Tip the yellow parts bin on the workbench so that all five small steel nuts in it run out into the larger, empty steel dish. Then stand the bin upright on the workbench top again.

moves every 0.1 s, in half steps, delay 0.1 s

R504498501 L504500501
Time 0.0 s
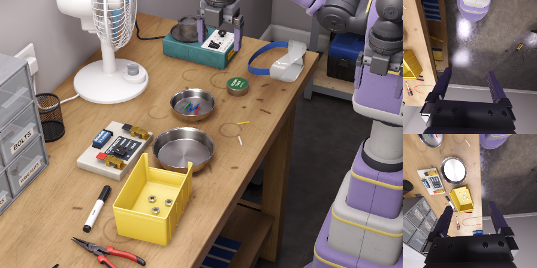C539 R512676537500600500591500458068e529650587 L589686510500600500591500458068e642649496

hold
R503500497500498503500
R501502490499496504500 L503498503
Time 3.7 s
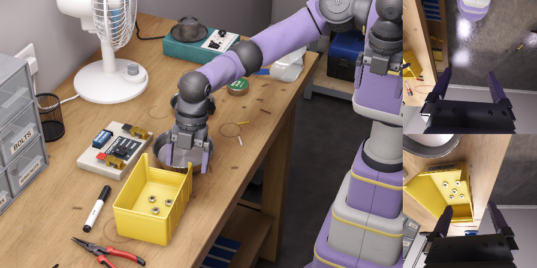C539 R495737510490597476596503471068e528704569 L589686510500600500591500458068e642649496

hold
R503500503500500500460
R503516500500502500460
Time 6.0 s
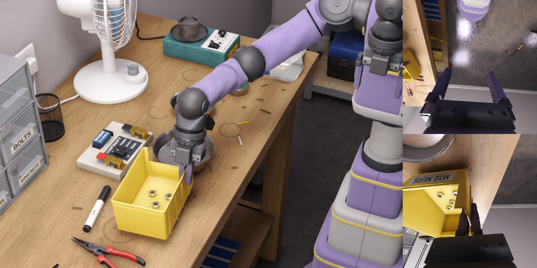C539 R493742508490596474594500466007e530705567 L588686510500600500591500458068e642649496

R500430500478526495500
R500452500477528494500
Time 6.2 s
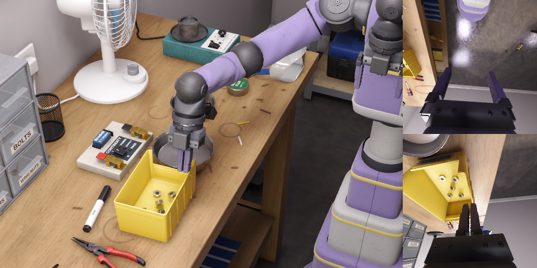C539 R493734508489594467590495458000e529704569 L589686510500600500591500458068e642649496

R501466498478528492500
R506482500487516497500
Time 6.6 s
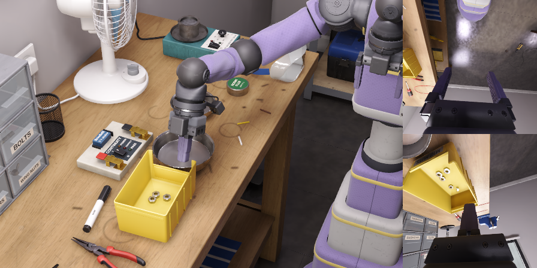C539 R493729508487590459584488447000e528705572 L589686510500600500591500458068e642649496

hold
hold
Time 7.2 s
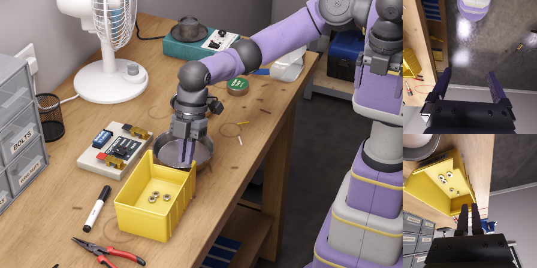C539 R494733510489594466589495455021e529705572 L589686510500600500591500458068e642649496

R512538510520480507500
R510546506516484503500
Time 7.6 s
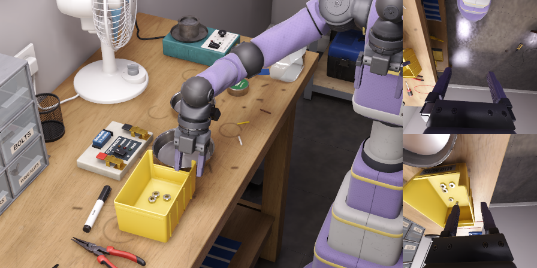C539 R495744511489597476594502466040e530707570 L589686510500600500591500458068e642649496

R503542497
R503528500
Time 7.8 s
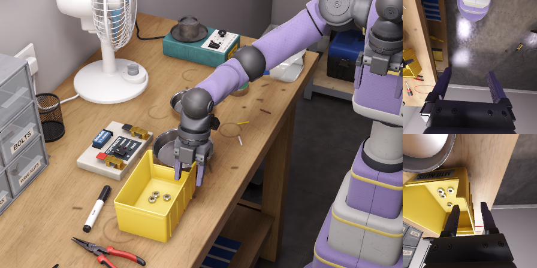C539 R495749510488597477594503466027e531708569 L589686510500600500591500458068e642649496

R503514503
hold
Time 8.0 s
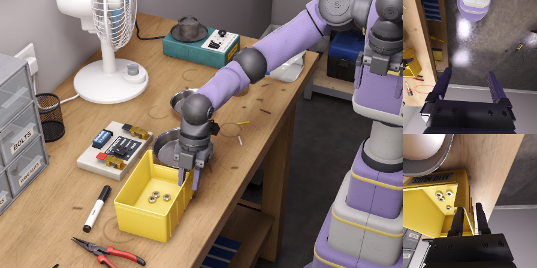C539 R495751510488597477594503466022e531709569 L589686510500600500591500458068e642649496

hold
R504496501500500500478
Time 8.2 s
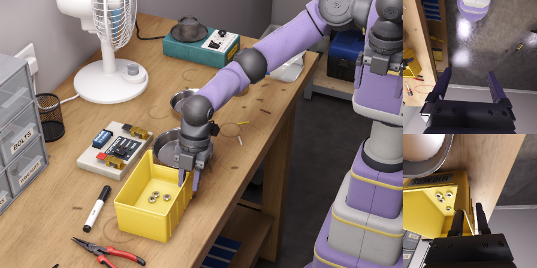C539 R495751510488597477594503466022e531709569 L589686510500600500591500458068e642649496

hold
hold
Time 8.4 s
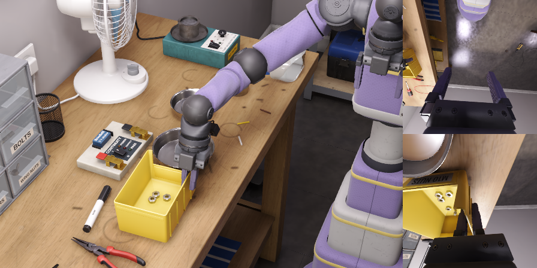C539 R495751510488597477594503466003e531709569 L589686510500600500591500458068e642649496

hold
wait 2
R503476503498500499500
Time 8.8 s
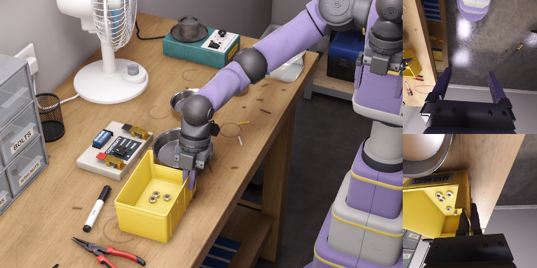C539 R495751510488597477594503466003e531709569 L589686510500600500591500458068e642649496

R503450503496502499500
R500428500490510499500
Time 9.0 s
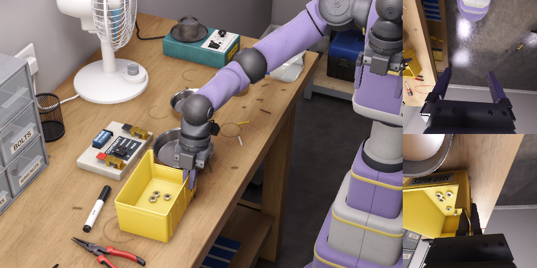C539 R495748510489597477594502465003e530708569 L588686510500600500591500458068e642649496

R497418500484520497500
R497428500478526495500
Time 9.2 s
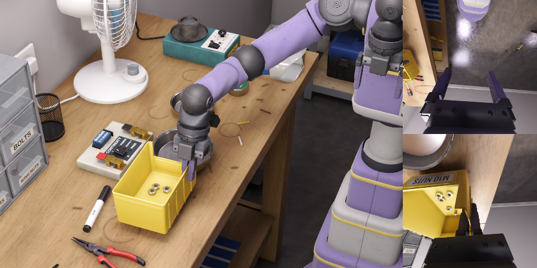C539 R494740510489596473592500460003e529706570 L588686510500600500591500458068e642649496

R497444500475526495500
R501460498475528495500
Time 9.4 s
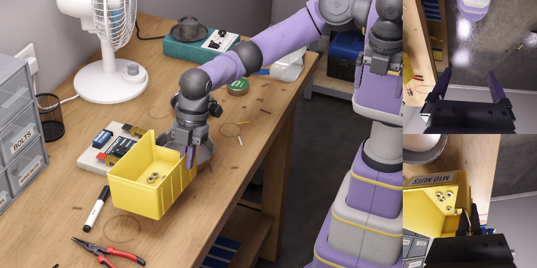C539 R494733510488593466587494451003e529705572 L589686510500600500591500458068e642649496

R505470497477528496500
R507476495477528496500
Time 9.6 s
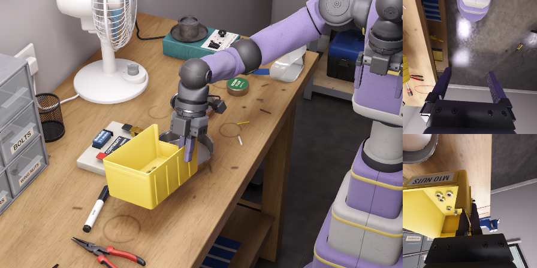C539 R494729509486590459581487443003e529706574 L589686510500600500591500458068e642649496

R507476495475528495500
R504476495474528497500
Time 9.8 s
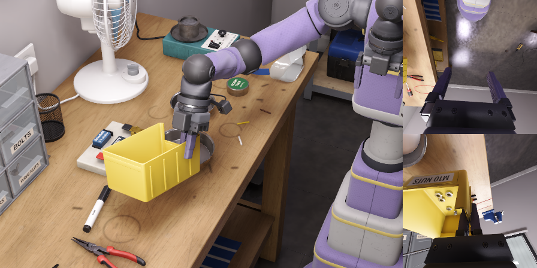C539 R494727509483587453574480436003e529708576 L589686510500600500591500458068e642649496

R500478497476526498500
R494478500476526498500
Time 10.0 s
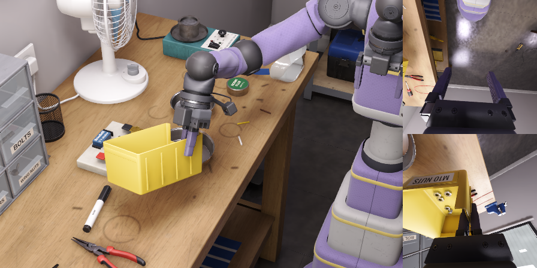C539 R494725508479582447566472431003e530710578 L589686510500600500591500458068e642649496

R491478505476528498500
R488480508476528498500
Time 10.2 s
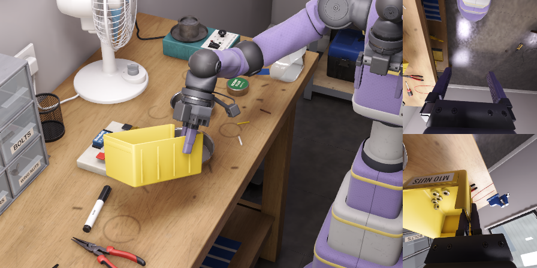C539 R493723508475578442558465427003e531711579 L589686510500600500591500458068e642649496

R489482509476526498500
R487482512474526499500
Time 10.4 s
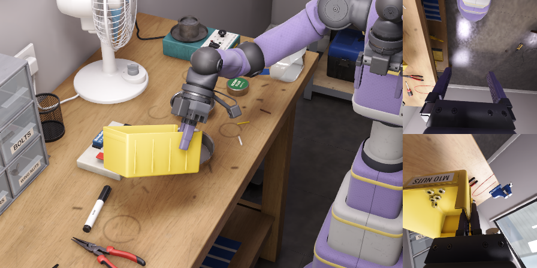C539 R491721509469572438550457425003e533713581 L589686510500600500591500458068e642649496

R486482514474526499500
R484482516474526499500
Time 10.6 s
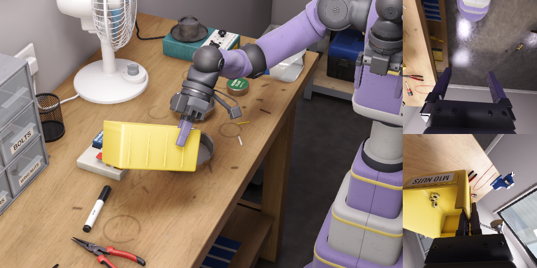C539 R489719510463566435542449425003e535716582 L589686510500600500591500458068e642649496

R483484517473526501500
R482486521473528501500
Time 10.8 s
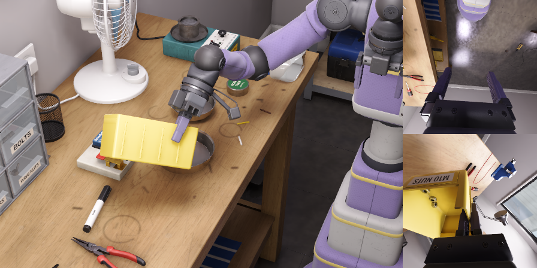C539 R487717512457560432534441426003e537718583 L589686510500600500591500458068e642649496

R482488524475526502500
R484490526473526504500
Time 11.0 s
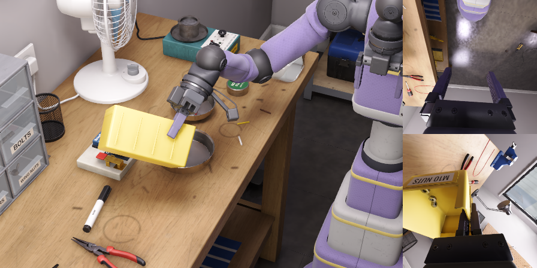C539 R485716514450553432526434430003e540721584 L589686510500600500591500458068e642649496

R482492527472526502500
R481496531472524502500
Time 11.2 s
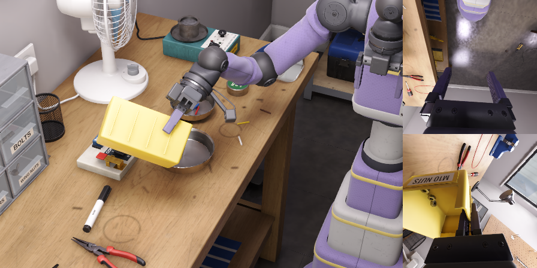C539 R482716517442545432520427435003e543724584 L589686510500600500591500458068e642649496

R482500534473524504500
R487504531478520505500
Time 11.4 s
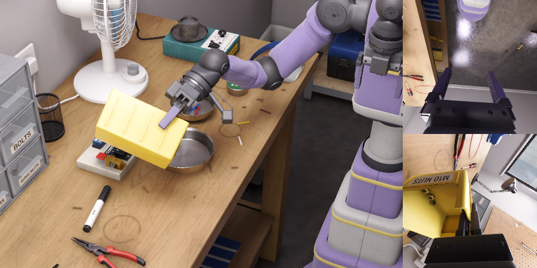C539 R480716520436538433515421441003e547727585 L589686510500600500591500458068e642649496

R492506525483516504500
R497502513
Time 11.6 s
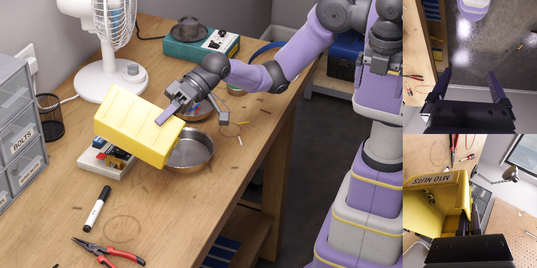C539 R478717523431531435512416447003e550730585 L589686510500600500591500458068e642649496

hold
hold
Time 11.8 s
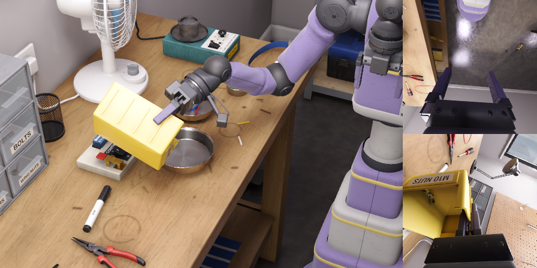C539 R478717524429530436511415448003e551730585 L589686510500600500591500458068e642649496

hold
R503496503499500502500
hold
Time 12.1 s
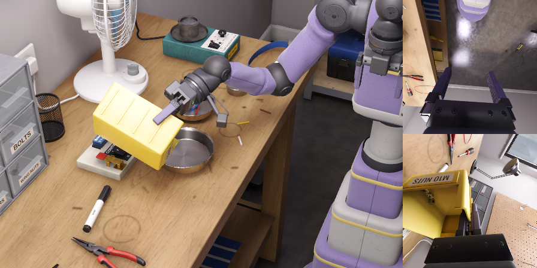C539 R477717524429530436511415448003e551730585 L589686510500600500591500458068e642649496

R506498505496500505500
R512500510489500509500
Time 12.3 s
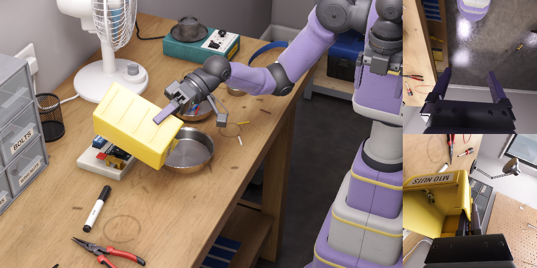C539 R478717525429528436512414450003e551730585 L589686510500600500591500458068e642649496

R516504518480500515500
R521510525475500518500
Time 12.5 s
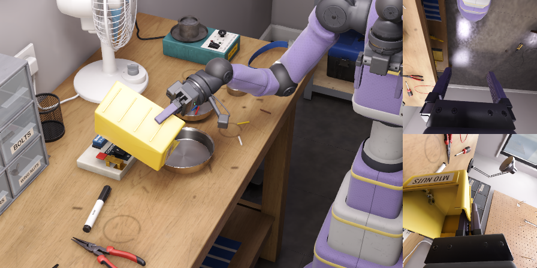C539 R479718526428520434516412456003e555732587 L589686510500600500591500458068e642649496

R522512529470500520500
R524514531470500520500
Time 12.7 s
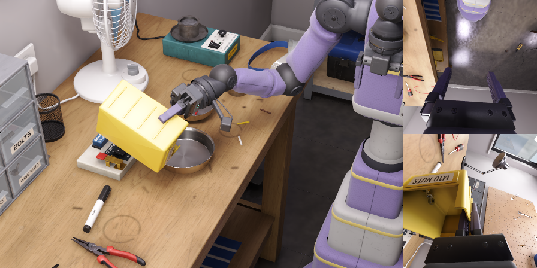C539 R481719529427507432523409466003e560734592 L589686510500600500591500458068e642649496

R523512532470502520500
R520506532472502518500
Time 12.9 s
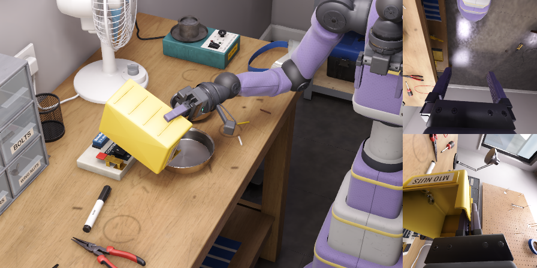C539 R484721533427494432529407476003e564733597 L589686510500600500591500458068e642649496

R518498531473500517500
R520496530475500518500
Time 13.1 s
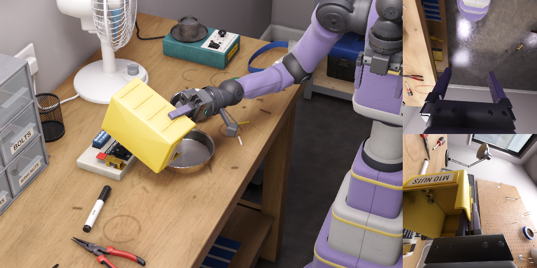C539 R485722536427483434535407486003e564731604 L589686510500600500591500458068e642649496

R519496527476500516500
R521494525476500516500
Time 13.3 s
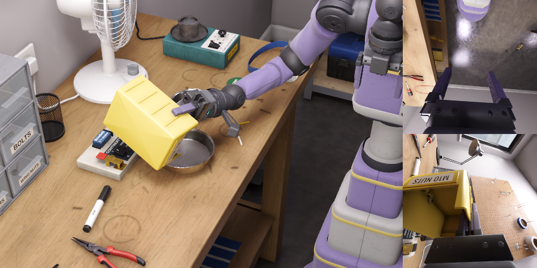C539 R487722539428473436540409494003e563729608 L589686510500600500591500458068e642649496

R519492524477500518500
R519494524479500516500
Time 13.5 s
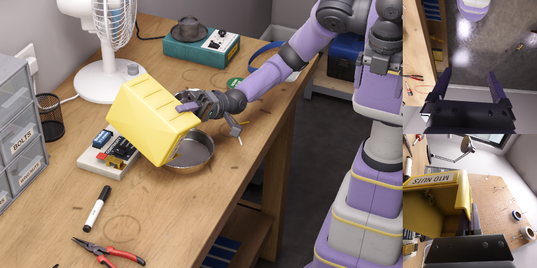C539 R489721542430463439546411502003e562728609 L589686510500600500591500458068e642649496

R518496525477500515500
R518496525476500516500
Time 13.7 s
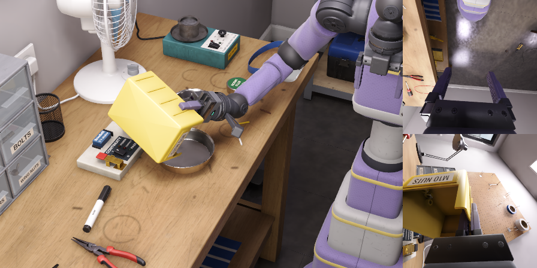C539 R491721545432454442550414509003e562728609 L589686510500600500591500458068e642649496

R518498523479500516500
R516500518483500511500
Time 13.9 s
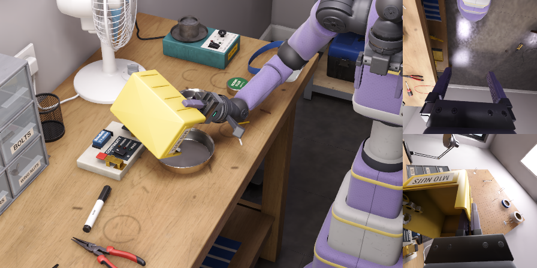C539 R493722547435446446555418516003e562728609 L589686510500600500591500458068e642649496

R511500512488500508500
hold
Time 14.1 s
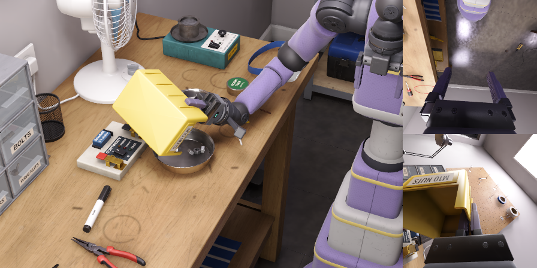C539 R494722548437442449557421520003e562728608 L589686510500600500591500458068e642649496

hold
hold
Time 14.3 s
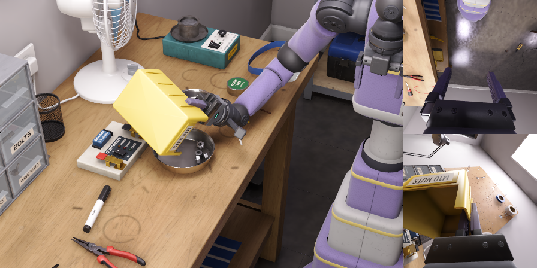C539 R494722548437441449557421520003e562728608 L589686510500600500591500458068e642649496

hold
hold
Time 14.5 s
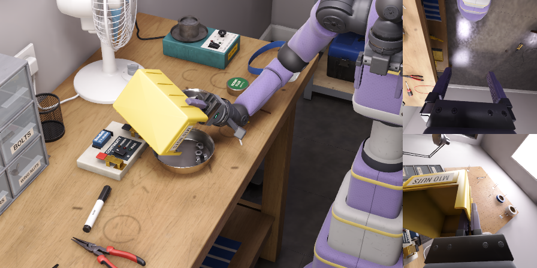C539 R493722548437441449557421520003e562728608 L589686510500600500591500458068e642649496

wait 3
R503484490510496503500
R502474478522492505500
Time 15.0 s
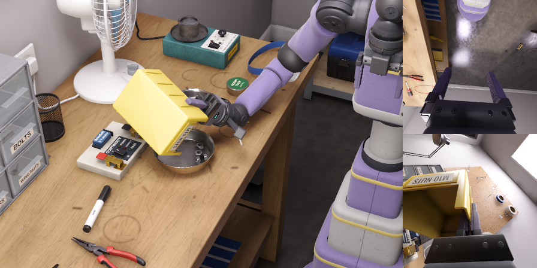C539 R493721547438443447558420519003e562728609 L589686510500600500591500458068e642649496

R504474470529490506500
R505476460533488507500
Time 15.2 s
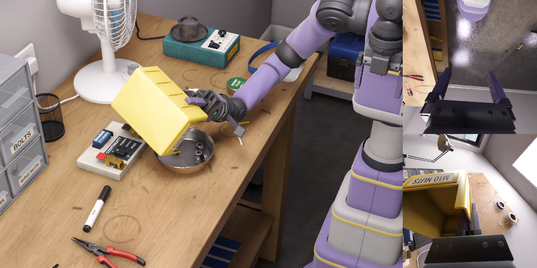C539 R493718544441448438558420512003e560725611 L589686510500600500591500458068e642649496

R506484450533488507500
R505492444533488507500
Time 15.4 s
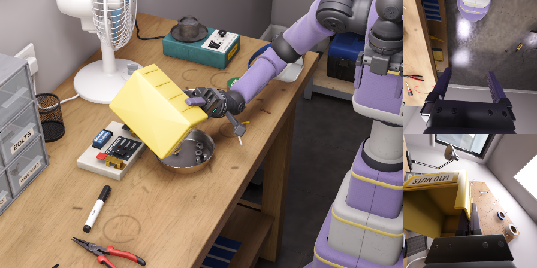C539 R494717538445455429559420504003e557723612 L589686510500600500591500458068e642649496

R507498435536488507500
R509502430536488507500
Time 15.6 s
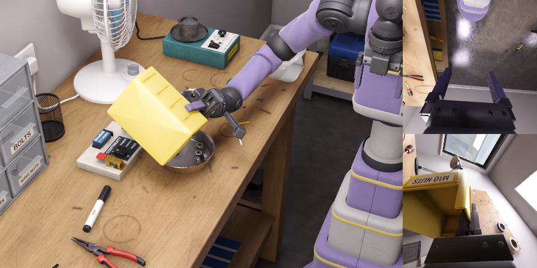C539 R494717531449465421561421496003e553722611 L589686510500600500591500458068e642649496

R512504427536488507500
R514506428536488507500
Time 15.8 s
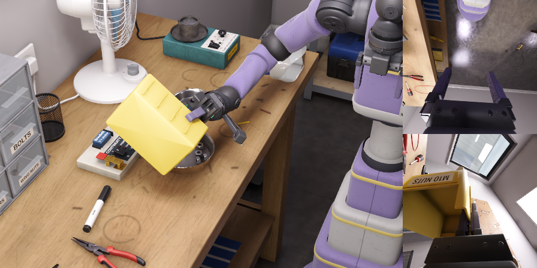C539 R495718523454475415563423489003e549721609 L589686510500600500591500458068e642649496

R514504433535488506500
R513502438535488506500
